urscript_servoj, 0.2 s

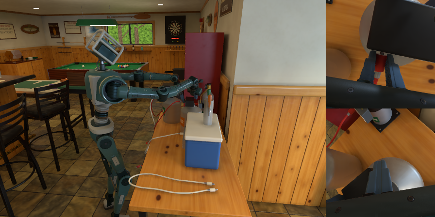R joints 79 19 -57 40 76 -68 -12, 727 -167 1095, 44 39 -81, 48 -86 -15, 0. L joints 91 -21 -98 18 97 -67 5, 640 -118 1065, 30 -21 -93, -57 -82 0, 18. Torso joints 486. Base. Camera -209 -1473 1605, 41 84 -36, 90 -44 -1
servoj([1.3872, 0.3287, -0.9951, 0.7067, 1.3332, -1.1893, -0.2104]) # right
rq_move(255) # right
servoj([1.5898, -0.3672, -1.7128, 0.3180, 1.6882, -1.1671, 0.0813]) # left
rq_move(214) # left
set_torso([0.486])
set_base([0.000, 0.000, 0.0000])

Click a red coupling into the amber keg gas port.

servoj([1.3877, 0.3264, -0.9945, 0.7003, 1.3342, -1.1885, -0.2146]) # right
rq_move(254) # right
servoj([1.5927, -0.3561, -1.7147, 0.3415, 1.6841, -1.1567, 0.0950]) # left
rq_move(255) # left
set_base([0.000, 0.000, -0.0002])
